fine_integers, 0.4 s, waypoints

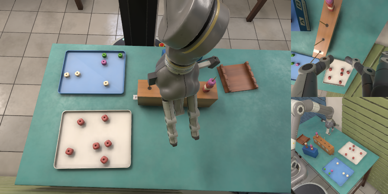R 598 224 1029, 4 2 -100, 90 43 4, 33, tips 0 -30 176, 30 123 159, 0 27 178, -30 124 158. Base. Camera 797 183 1512, -36 -5 -93, -17 98 1
59793,22418,102945,16694,26356,610,3317,0,-2950,17609,3034,12297,15860,0,2697,17762,-3034,12361,15788,0,0,0

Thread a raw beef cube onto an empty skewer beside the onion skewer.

68445,10825,95497,13412,28179,719,3318,0,-2942,17618,3034,12460,15713,0,2709,17757,-3034,12501,15636,9,4,-1
